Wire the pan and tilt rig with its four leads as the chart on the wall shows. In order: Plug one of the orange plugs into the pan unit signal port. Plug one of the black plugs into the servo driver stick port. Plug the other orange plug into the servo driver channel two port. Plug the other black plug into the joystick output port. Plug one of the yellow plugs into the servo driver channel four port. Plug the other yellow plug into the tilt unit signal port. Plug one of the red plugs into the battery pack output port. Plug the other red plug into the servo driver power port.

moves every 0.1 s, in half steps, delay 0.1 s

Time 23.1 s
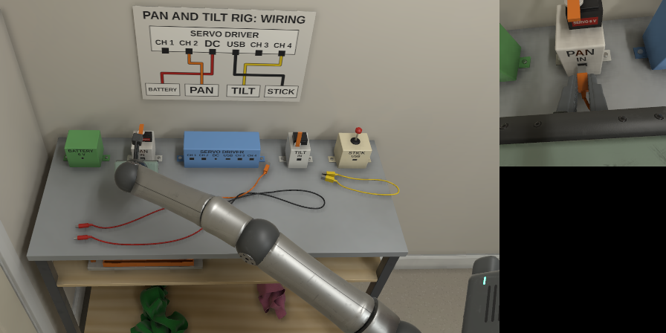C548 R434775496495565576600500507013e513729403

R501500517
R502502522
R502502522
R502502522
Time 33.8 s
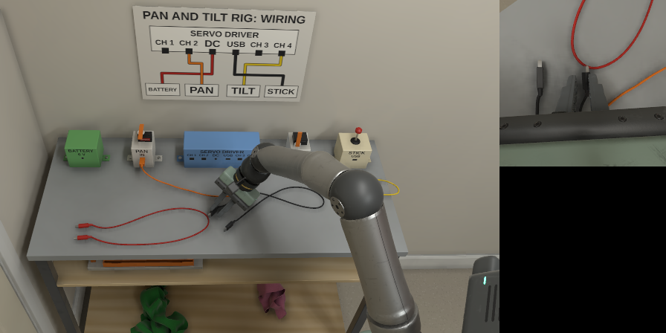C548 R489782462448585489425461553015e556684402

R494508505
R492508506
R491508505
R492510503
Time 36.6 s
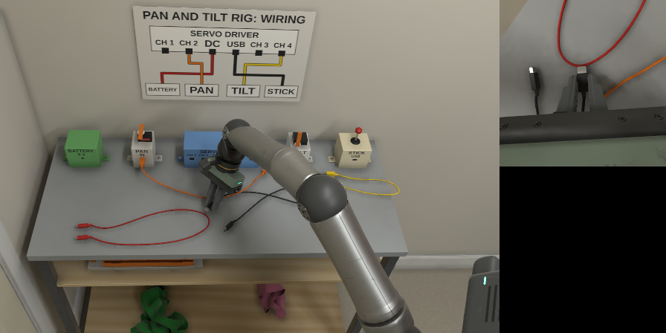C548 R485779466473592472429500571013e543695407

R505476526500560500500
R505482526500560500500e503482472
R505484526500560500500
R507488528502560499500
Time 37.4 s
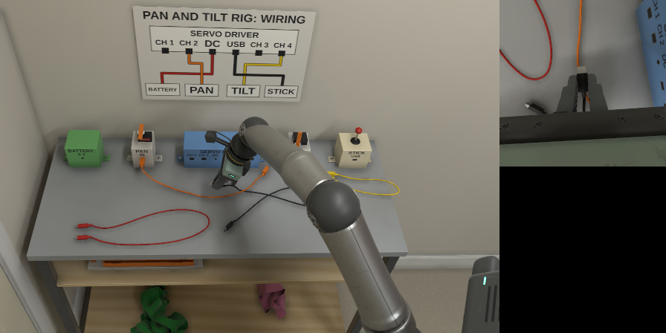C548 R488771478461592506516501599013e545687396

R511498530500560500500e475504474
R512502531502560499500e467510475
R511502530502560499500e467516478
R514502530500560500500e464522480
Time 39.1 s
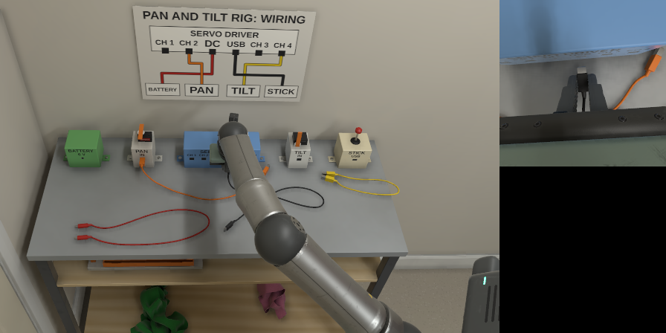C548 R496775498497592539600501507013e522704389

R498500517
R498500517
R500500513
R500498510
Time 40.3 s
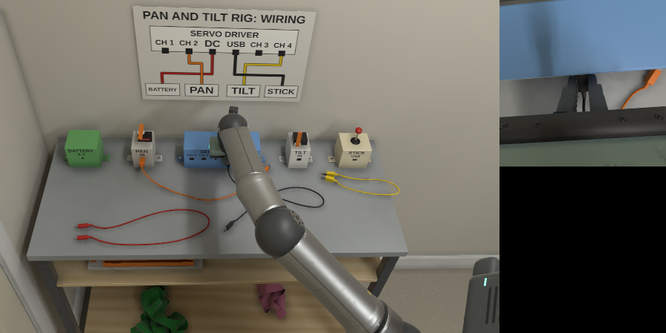C548 R496775503497592538600501507013e522708395

R501502504e492506493
R499502498e492502486
R498502497
hold
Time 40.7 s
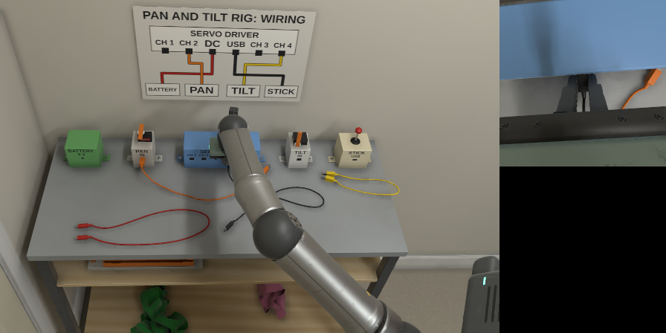C548 R496775503497592539600501507013e521708394

hold
R499502498499500498510
R499502498497500500508
hold
hold
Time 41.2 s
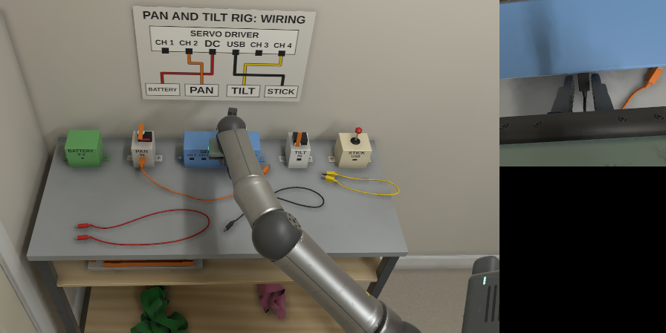C548 R495775503497592539600500506021e521708394

R499490496
R500474490
R512468486503506500500
R531476481503518500500
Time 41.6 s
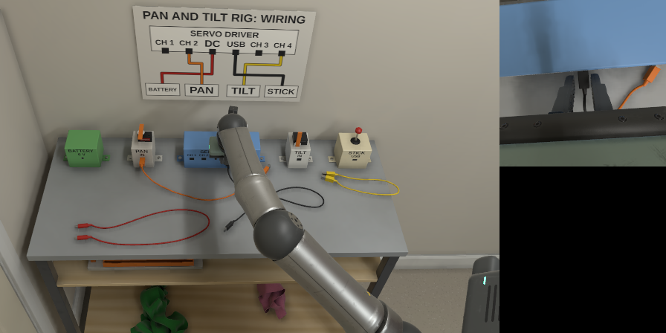C548 R495772502497592539600501507021e522707393

R556482487500532500500
R582482501500546500500
R593484511502552499500
R585490514502548499500
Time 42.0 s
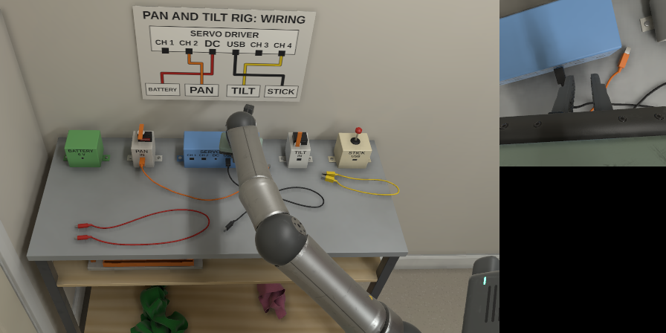C548 R507767500506592539599501483021e522704388

R565500515502538499500
R541510511499526498500e489522511
R519512505499516498500
hold
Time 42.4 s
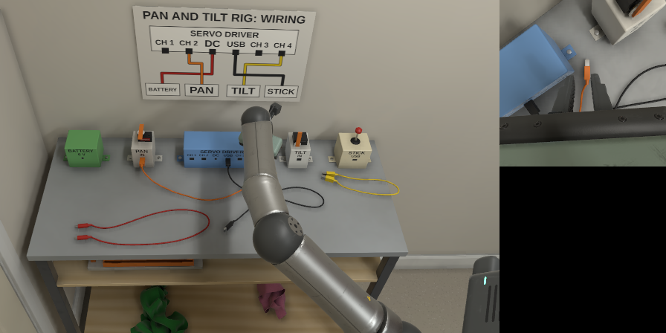C548 R522767502518591536589501455021e521707391

hold
hold
R506518498512502506495
R512534496524502511500
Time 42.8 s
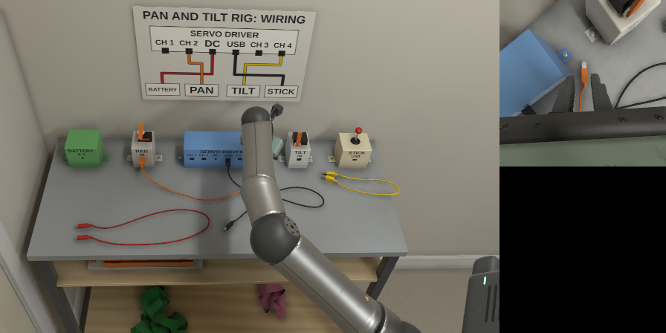C548 R523768503519591536588500452021e520708392

R510534497528504513500
R507528499530506515500
R506524501530506515500
R506522501530506515500
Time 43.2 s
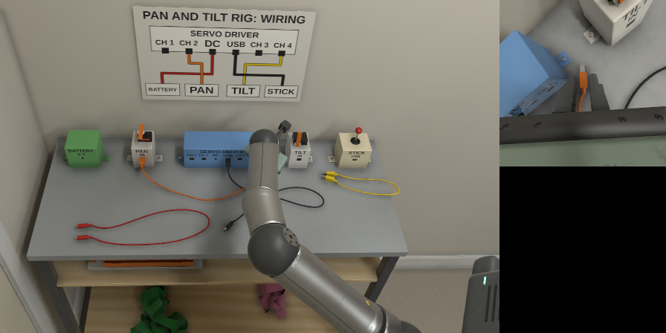C548 R525775502512584553585519451016e519706383

R502524503530508515500
R501524502526508513500
R500522500515504506500
R500516500
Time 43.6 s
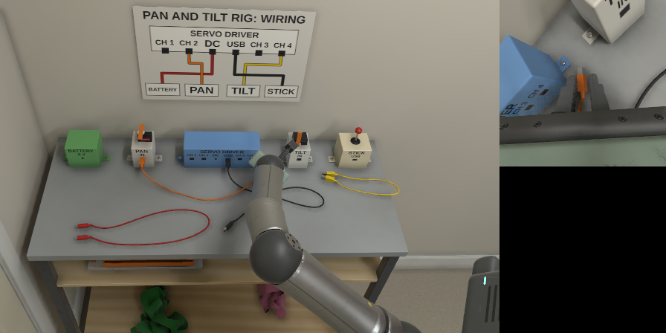C548 R526780503507571570579538453016e520703379

R498508501501500502500
R494508502498500501500
R492506503
R492508503
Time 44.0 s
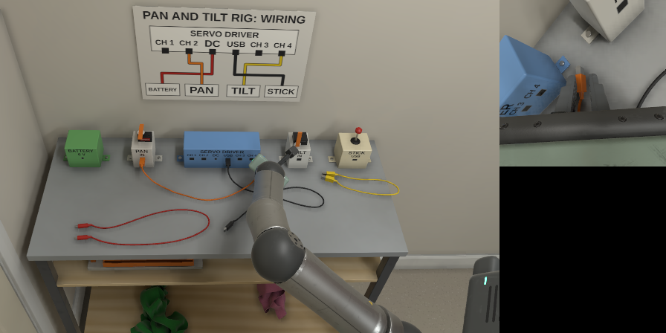C548 R525781503506569572578541454017e520703379

R492508503
R492508503
R494508502495500497500
R496508501494500492500
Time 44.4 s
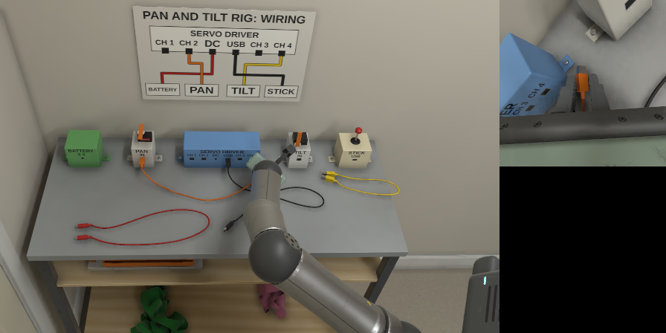C548 R524782504506569572579541454017e519704379

R495508504489500483500
R494506505486500476496
R495504504486500476500
R498504501487500480500e475546507
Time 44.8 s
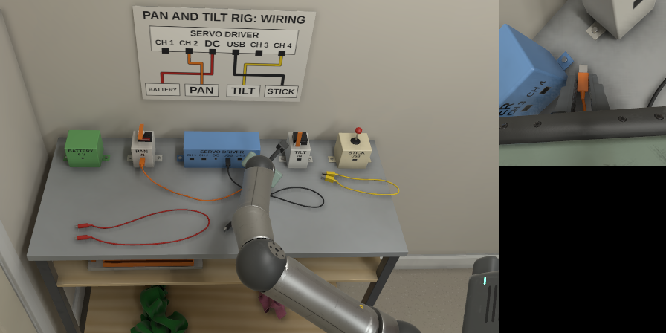C548 R523783505515573567583528451014e512714379

R500504500488500481500
R500506500489500483500
R500508500488500481500
R503510500488500481500
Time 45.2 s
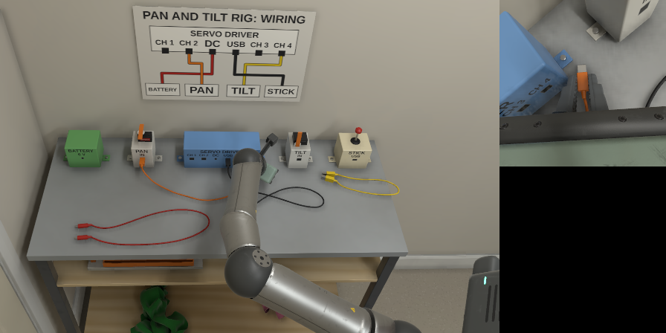C548 R522783505526576560585511449014e508722381

R503510500493500488493
R503508500498500497493
R503508500498500501493
hold
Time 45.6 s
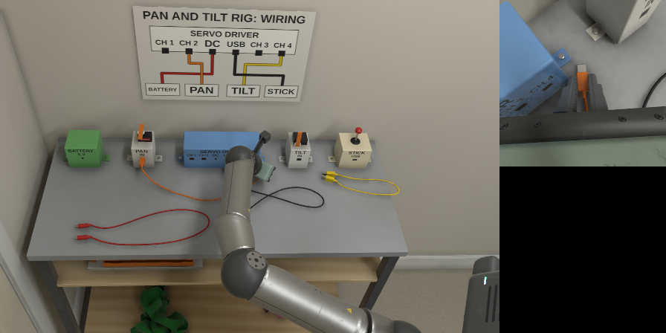C548 R522784505533576556586501449014e506726382

hold
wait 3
R497480490497498500500
R490452477497494500500
R466426460500484500500
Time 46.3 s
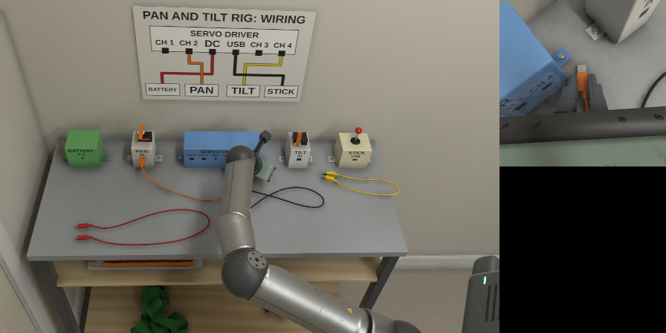C548 R522782504532576556586500450014e507725381

R438420450500474500500
R413436444502466499500e516458434
R396462449502462499500e513470442
R384488459501460502500e510478461
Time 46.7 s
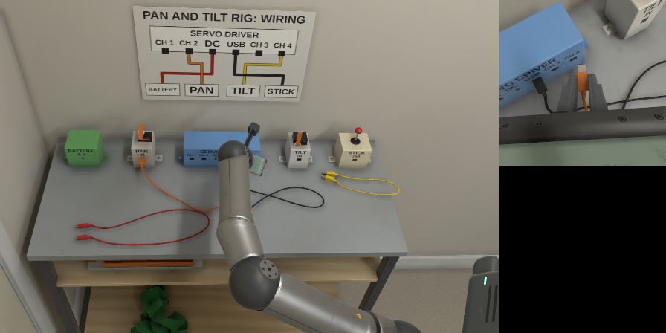C548 R509767493521576561594500467014e511714369

R383508475501458502500e508486484
R398534499500460500500e503500513
R422546521500468500500e497508535
R455544530501480502500
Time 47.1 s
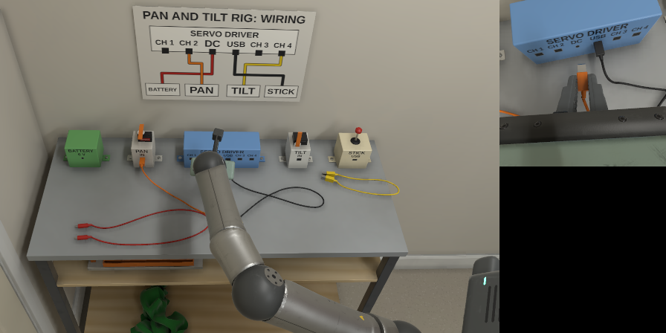C548 R485768488502576565600500497014e512712365

R480532529
R495518519
R501506507500498500500
hold
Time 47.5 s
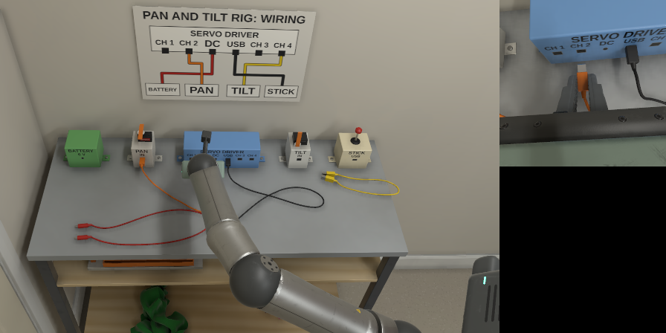C548 R478775494496575566600500506014e511714372

hold
R501498507
R500496516
R499498518498500501500
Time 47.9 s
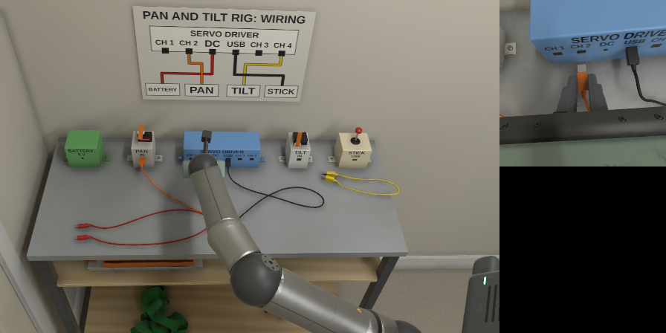C548 R478775494495575566600500507014e511714372

R500500516
R500500513
R499500511
R499500511
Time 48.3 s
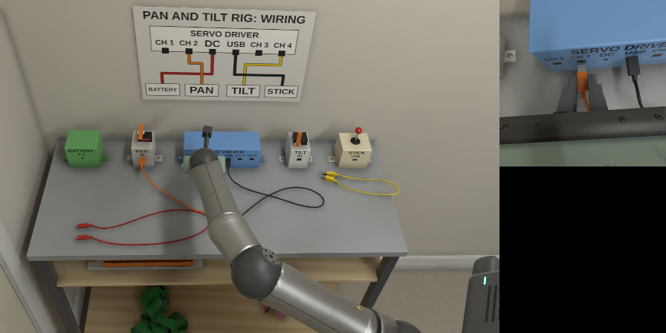C548 R478775498495576565600501507014e511714376

R500500513
R501502517
R502502519
R501502517
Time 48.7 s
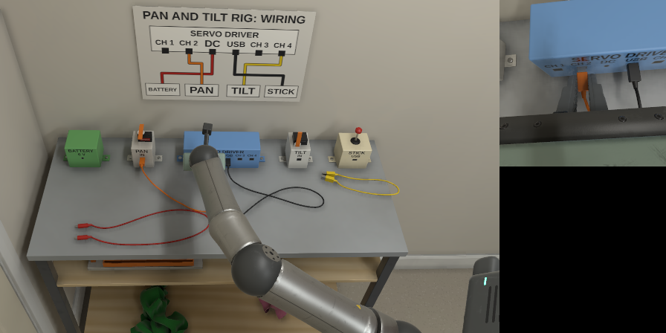C548 R478774500495576565600501507014e511715378

R502502519
R502502519
hold
hold
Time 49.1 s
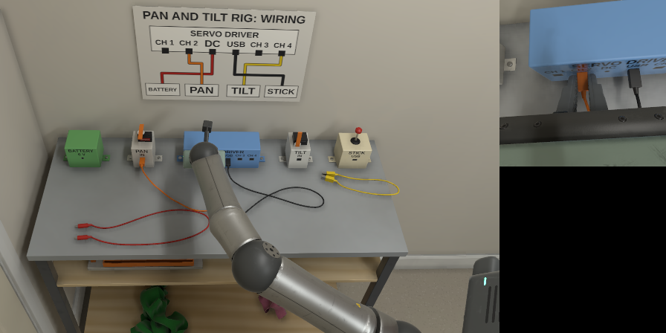C548 R478774502495576564600501507014e512715380

R501502504
R499502498
R500502497
R500502497
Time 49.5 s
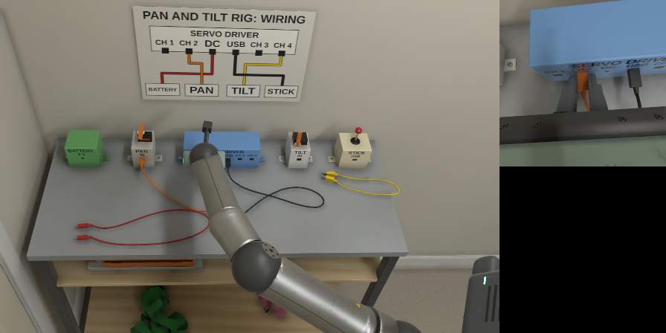C548 R478774502495576565600501507014e511715380

hold
hold
R500502497499500498510
R500502497499500498508
hold
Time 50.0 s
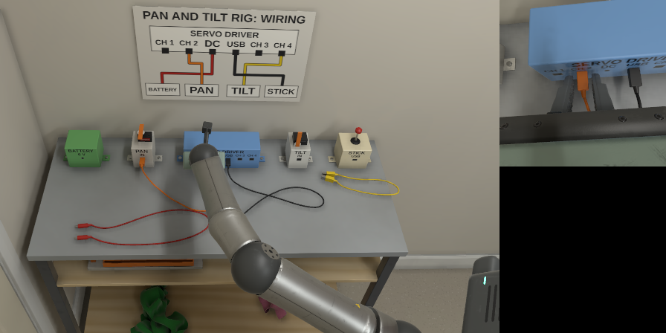C548 R478775501495576565600500507024e511716379

hold
R501492494
R500478484
R500470477498494501500
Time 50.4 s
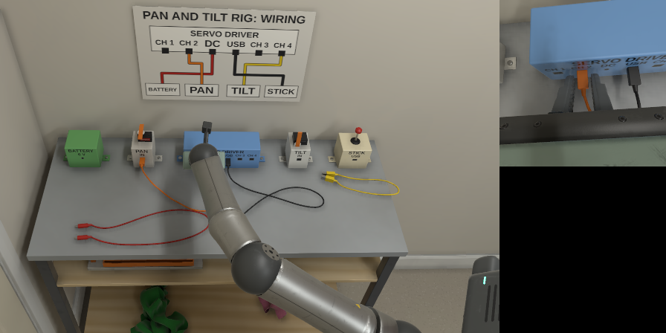C548 R478774501495576565600500507022e511715379

R503472475497484500500
R506476472494470499500
R507482464493454498500
R511486459492444496500
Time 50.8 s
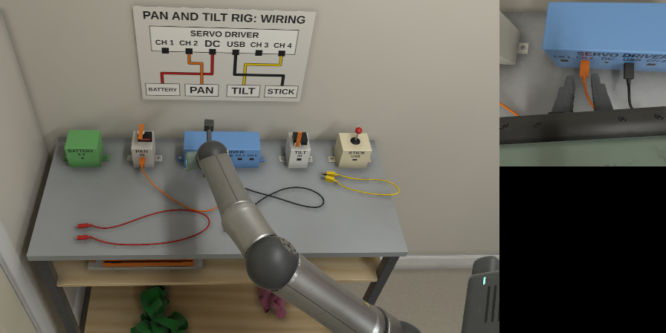C548 R479768494484578561597500524022e518705376

R511488456492440496500e592420529
R512490457492440496500
R514494456491442495500
R515494458492442493500
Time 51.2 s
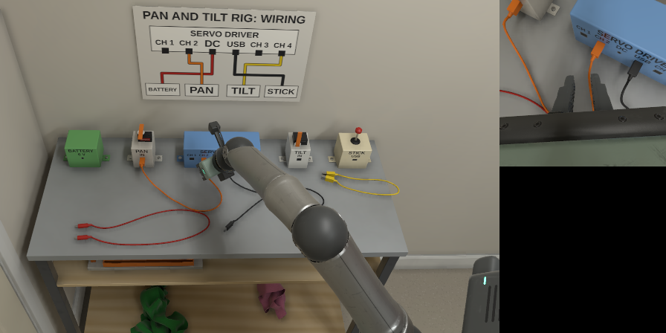C548 R481765485463582544577500564022e538687381

R517496456492440493500
R519500457494442492500
R521502458497442492500
R519502460497442492500
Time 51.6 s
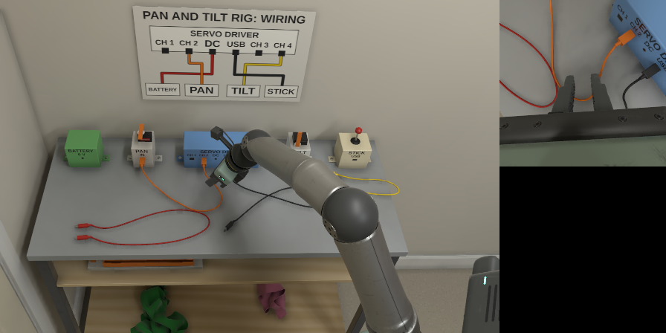C548 R485765475453585522541500591022e551681387

R520504461495442491500e510502515
R522506460497442490500e503504513
R523508459498442491500
R526508462501442492500
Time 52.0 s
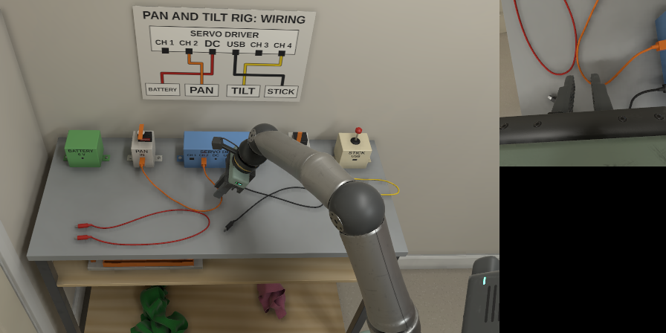C548 R490766466454589499497500600022e554680391

R523508464501442492500
R521510465501442492500
R524514469504442492500
R522516473504446492500
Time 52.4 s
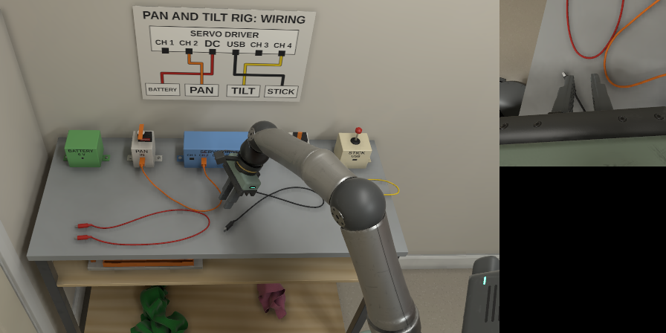C548 R495768458465592481453500588022e555681394

R517518476504452492500
R513520484503462495500
R508518491503474498500
R505512496502486499500
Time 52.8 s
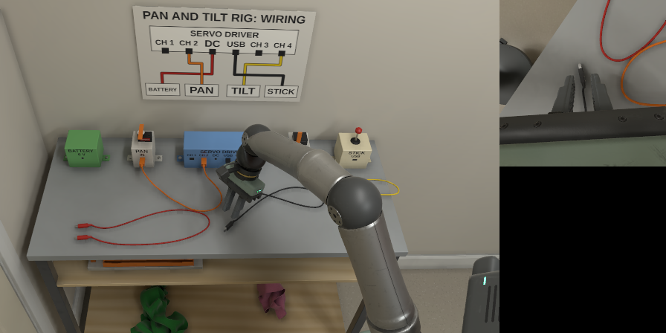C548 R499772453477594474427500568022e554682396

R500506497500494500500
hold
hold
hold
R492510503490500487494
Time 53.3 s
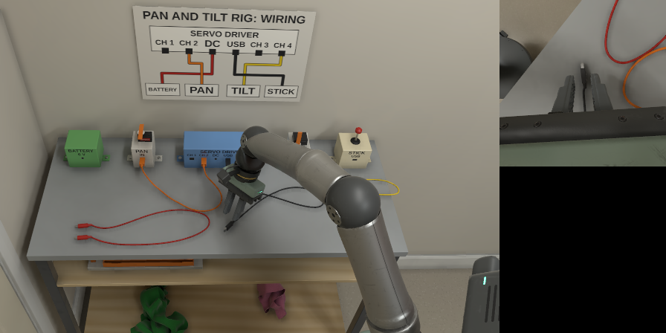C548 R499773453478594474424500565022e554683396

R487520506480500475500e444548536
R487524506476500473500e441556541
R496520501477500475500
R501524502477498475500
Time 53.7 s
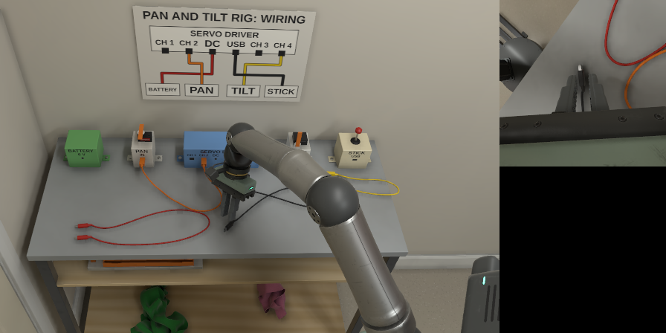C548 R497776453491592462425519563016e545691403

R500528500479498476500
R499524498488500484500
R500518497
R503508498
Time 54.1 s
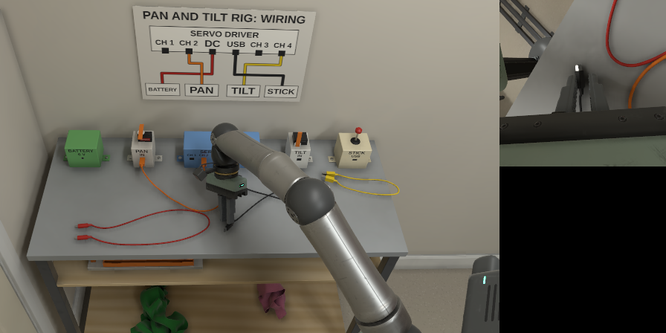C548 R497782453507586449429540558016e537702410

R506506495
R508506494
R508508494
R506508495
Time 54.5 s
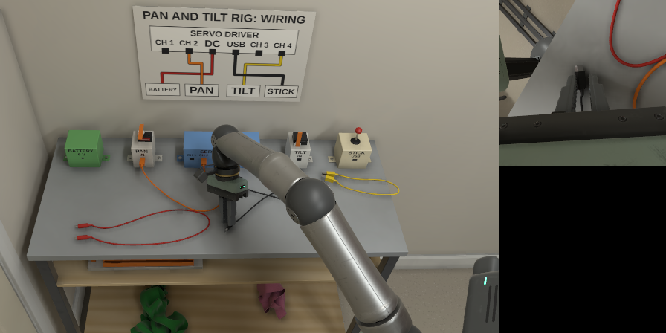C548 R498782452507586449430540558016e538701410

R505508496501500502500
R503506498506500508500
R503502498511500514500
R503504498512500516500
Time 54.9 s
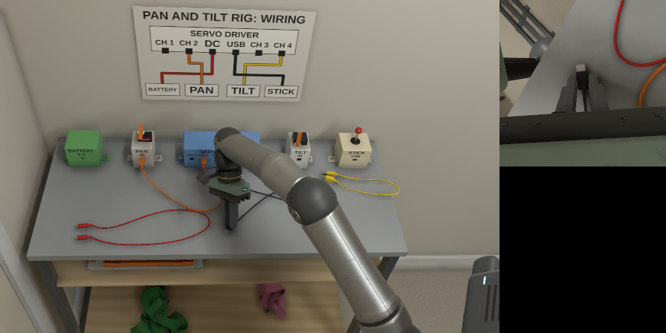C548 R499783452505587451429538559016e539699408

R502504499512500516497
R500504497512500516500
R502504499512500516500
R502504499514500514500
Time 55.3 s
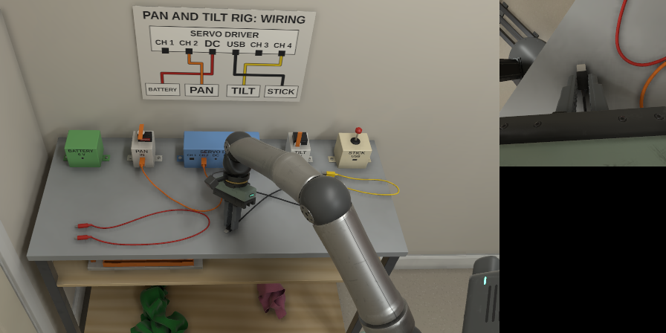C548 R499784451494591459425523562014e544692404

R502504499514500514500
R500506500514500517500
R500508500514500517500
R500508500
